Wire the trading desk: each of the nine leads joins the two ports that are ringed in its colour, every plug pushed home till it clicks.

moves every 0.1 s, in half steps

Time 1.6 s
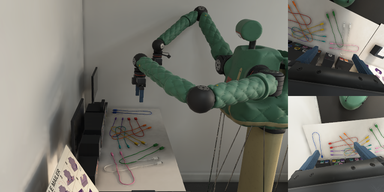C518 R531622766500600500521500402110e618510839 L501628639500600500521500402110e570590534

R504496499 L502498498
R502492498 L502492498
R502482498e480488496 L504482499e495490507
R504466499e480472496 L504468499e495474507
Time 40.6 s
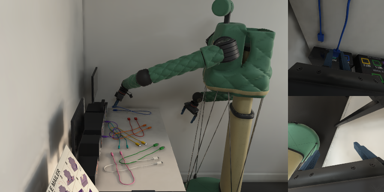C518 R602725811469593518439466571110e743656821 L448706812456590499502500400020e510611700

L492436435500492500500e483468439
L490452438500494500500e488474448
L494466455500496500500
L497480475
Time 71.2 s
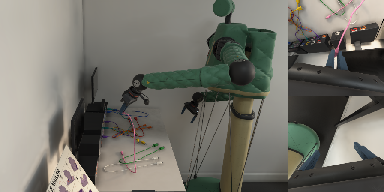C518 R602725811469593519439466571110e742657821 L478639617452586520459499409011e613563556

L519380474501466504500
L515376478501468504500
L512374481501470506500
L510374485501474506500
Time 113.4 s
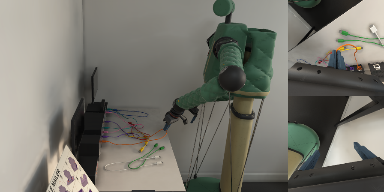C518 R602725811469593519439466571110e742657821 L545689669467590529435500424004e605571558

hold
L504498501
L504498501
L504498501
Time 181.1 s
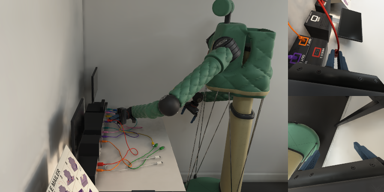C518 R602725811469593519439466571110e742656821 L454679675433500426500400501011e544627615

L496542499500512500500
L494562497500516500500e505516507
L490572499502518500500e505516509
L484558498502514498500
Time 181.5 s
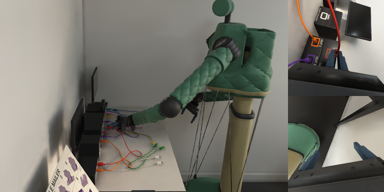C518 R602725811469593519439466571110e742656821 L452693674425500434500400500011e545629615

L476532499500508498500
L476510501500504500500
L482500502
L490496501
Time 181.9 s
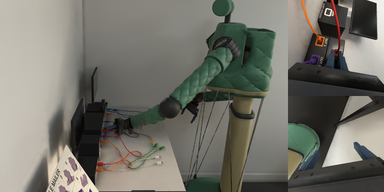C518 R602725811469593518439466571110e742656821 L448696674424500435499400500011e545631617

hold
hold
L486494498
L482494498
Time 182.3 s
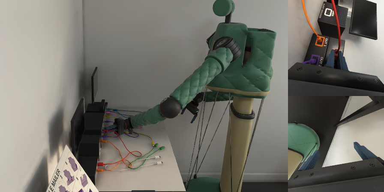C518 R602725811469593519439465571110e742657821 L448696674424500435500400500011e545631617

L480494497
hold
hold
L494496499
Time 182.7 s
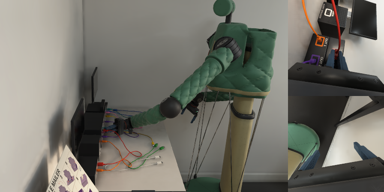C518 R602725811469593519439465571110e742657821 L448696674424500435500400500011e545632618

L508498501500502500500
L518494502
L524488503500500498500e501492490
L520486501
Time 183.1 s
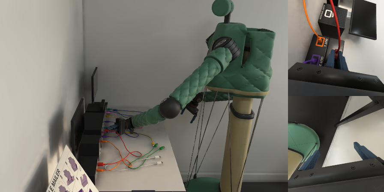C518 R601725811469593519439466571110e742657821 L451696674424501435499400500011e545631616

hold
hold
hold
L500496502
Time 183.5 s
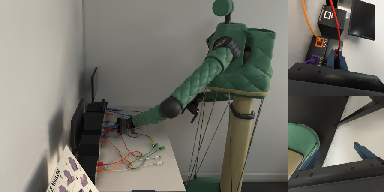C518 R602725811469593519439466571110e742656821 L452695674424501435499400500011e546630615

hold
hold
L500496500
hold
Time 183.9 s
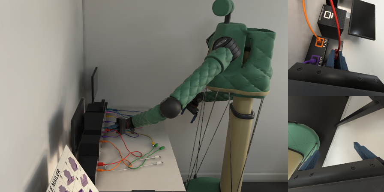C518 R602725811469593519439466571110e742656821 L451695674424501435499400500011e546630615

L502496502
hold
hold
L494498501
L484502502500502500500
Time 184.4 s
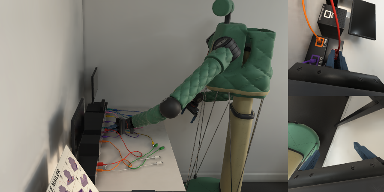C518 R602725811469593519439466571110e742656821 L450696674424501435499400500011e545631616

L482500502
L486498500
L492496499
hold
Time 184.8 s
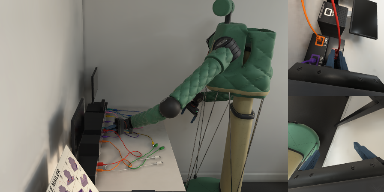C518 R602725811469593519439465571110e742656821 L448696674424501436499400500011e545631617

hold
hold
L486496498
L482496498
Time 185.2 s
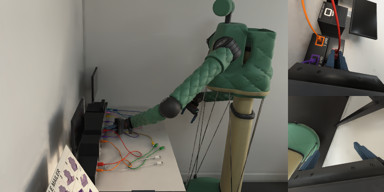C518 R602725811469593519439465571110e742657821 L448696674424500435499400500011e545631617

L480496497
hold
hold
L496496499500502500500
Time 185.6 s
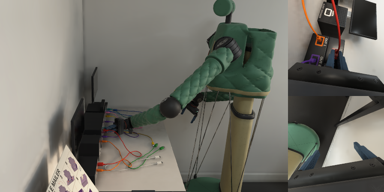C518 R602725811469593519439465571110e742657821 L448696674424500435499400500011e545632618

L510498501500500500500
L518494502
L524486503
L520484501e499492494
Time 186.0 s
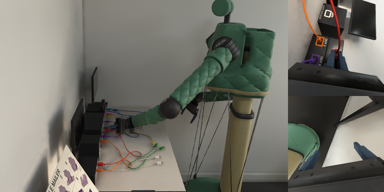C518 R601725811469593519439466571110e742656821 L451695674424501435499400500011e546631616

hold
L504496502
hold
hold
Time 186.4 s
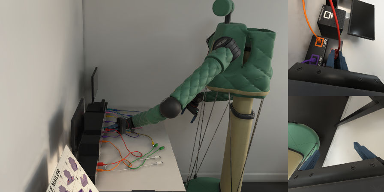C518 R602725811469593519439466571110e742656821 L452695674424500435499400500011e545631616

hold
L492500499500502500500
L482502498
L480500499500502500500
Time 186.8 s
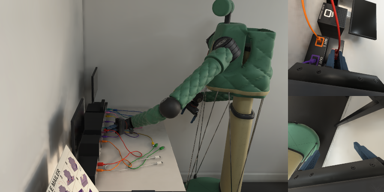C518 R602725811469593519439466571110e742656821 L449696674424501436499400500011e545631616

L482496500
hold
L490496499
hold
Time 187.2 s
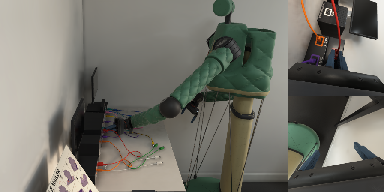C518 R602725811469593519439465571110e742657821 L448696674424501436499400500011e545631617

hold
L486496498
L480496497
hold
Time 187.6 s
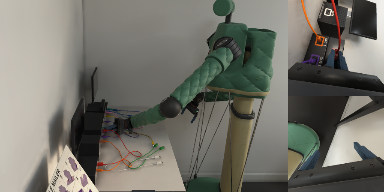C518 R602725811469593519439465571110e742657821 L448696674424500435500400500011e545631618

hold
hold
L494498499500502500500
L508498501500500500500
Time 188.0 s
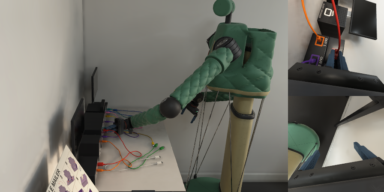C518 R602725811469593519439466571110e742657821 L448696674424500435500400500011e545631618

L518494502
L524486501
L520486501
hold
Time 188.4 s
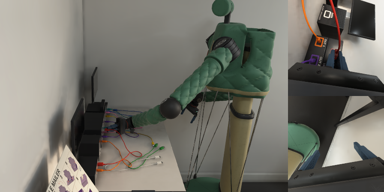C518 R602725811469593519439466571110e742656821 L451695674424500435499400500011e546631615

hold
hold
hold
hold
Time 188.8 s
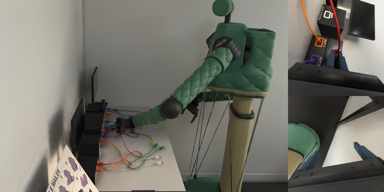C518 R602725811469593519439466571110e742656821 L451695674424500435499400500011e546631616

hold
L504496501
hold
hold
L502498502
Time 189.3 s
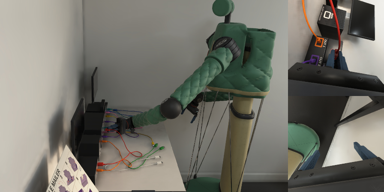C518 R602725811469593519439466571110e742656821 L452695674424500435500400500011e546631615

hold
L498500502e493496505
L488504500500502500500
L482504502
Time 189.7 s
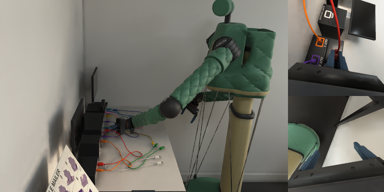C518 R602725811469593519439466571110e742656821 L450696674424500435499400500011e545631616

L482500502500502500500
L486496500
hold
hold
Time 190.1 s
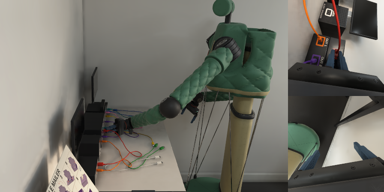C518 R602725811469593519439465571110e742656821 L449697674424501435499400500011e545631617

hold
L484496498
L480496497
L478496497
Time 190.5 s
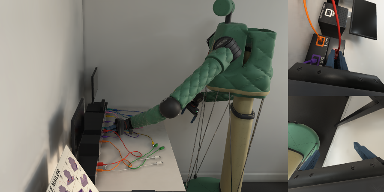C518 R602725811469593519439465571110e742657821 L449697674424500435500400500011e545632618

hold
hold
L494498499500502500500
L508498501500500498500
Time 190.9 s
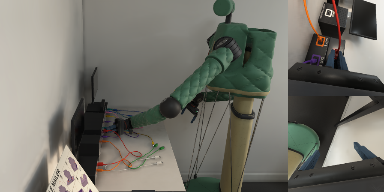C518 R602725811469593519439466571110e742657821 L449697674425500434500400500011e545632618

L518494502
L524486503
L520486503500500502500
hold
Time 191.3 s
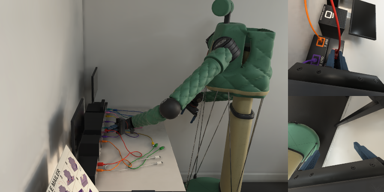C518 R602725811469593519439466571110e742656821 L451696674424501435499400500011e546632616

hold
hold
L490500499500502500500e492494503
L480500496500504500500
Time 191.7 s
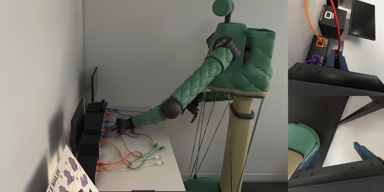C518 R602725811469593519439466571110e742656821 L451696674424501435499400500011e545631616

L480496496500504500500
L484494498
hold
hold
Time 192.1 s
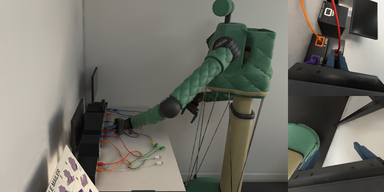C518 R602725811469593519439465571110e742656821 L448696674423501436499400500011e545631616

hold
L488496500
L482496500
hold
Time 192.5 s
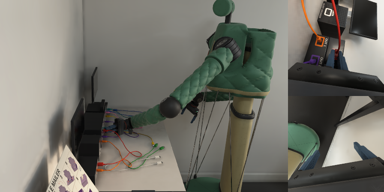C518 R602725811469593519439465571110e742657821 L448696674424500435500400500011e545631617

hold
hold
L496498499
L510498501500500498500
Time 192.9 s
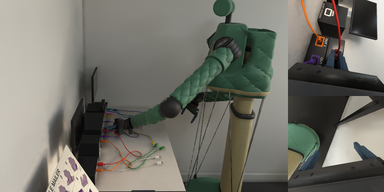C518 R602725811469593519439466571110e742657821 L448696674423500436500400500011e545631617

L520494503
L524490503
L518486500
hold
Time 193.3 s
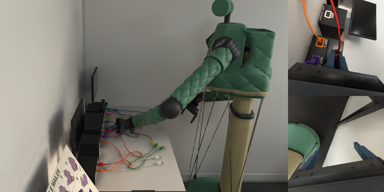C518 R601725811469593519439466571110e742656821 L451696674424501436499400500011e546631615

hold
hold
L491502505498500502500
L483504506498502502500
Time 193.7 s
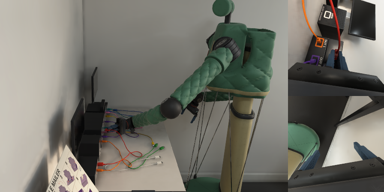C518 R602725811469593519439466571110e742657821 L451696674424500435499400500011e546631616

L481502506500502500500e488498513
L484498502
hold
L492496499
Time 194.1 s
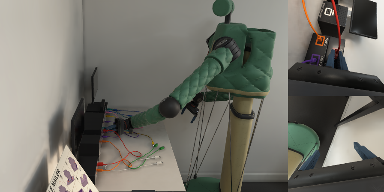C518 R602725811469593518439466571110e742657821 L448696674423500436500400501011e544631617

hold
hold
L486496498
L482496498
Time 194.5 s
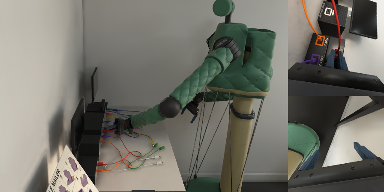C518 R602725811469593519439466571110e742657821 L448696674424500436500400501011e544631618

hold
L480496497
hold
hold
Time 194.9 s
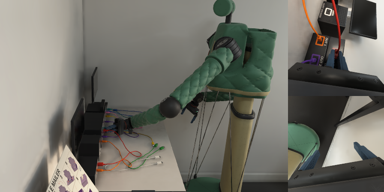C518 R602725811469593518439465571110e742657821 L448696674424500435500400501011e544632618

L496498499500502498500
L510500501498500498500
L518496502
L524490505
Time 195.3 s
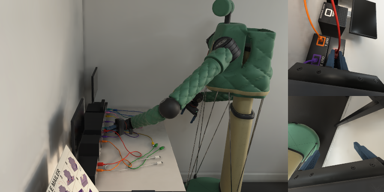C518 R601725811469593519439466571110e742657821 L449697675424500435499400502011e545632617

L520484503
hold
hold
L500498502
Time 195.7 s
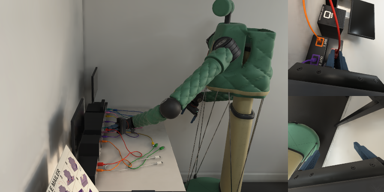C518 R602724811469593519439465571110e742656821 L452695675424500435499400501011e546631616

hold
hold
hold
L502498498502490502500
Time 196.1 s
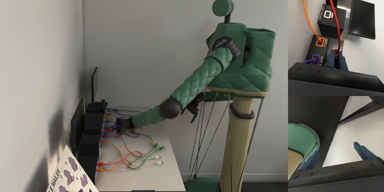C518 R602725811469593519439466571110e742657821 L451696675424500435499400501011e546631616

L499500496502482502500e489512527
L494500497502482500500
L490498497502486500500
L496498499500492500500
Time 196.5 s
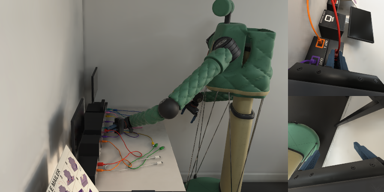C518 R602725811469593518439466571110e742657821 L450696674432501427500400500011e544634621

hold
L504496501
hold
hold
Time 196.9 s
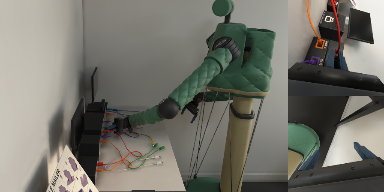C518 R602725810469593519439466571110e742656821 L450696673433500426499400500011e544634621

hold
L496496501
L490494503500498500500
L488494502
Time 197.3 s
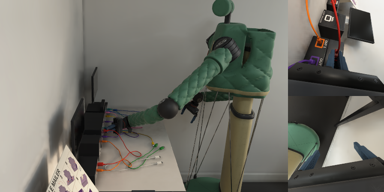C518 R602725811469593519439466571110e742656821 L448696674434500425500400500011e543634622

L488496500
L486498500
L482498500
L478498499
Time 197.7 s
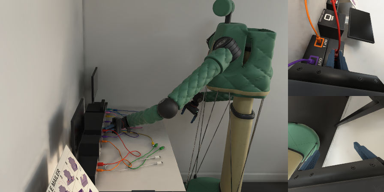C518 R602725811469593519439465571110e742657821 L446696673435500424500400500011e542634624

L478498499
L482498500
hold
L492498499
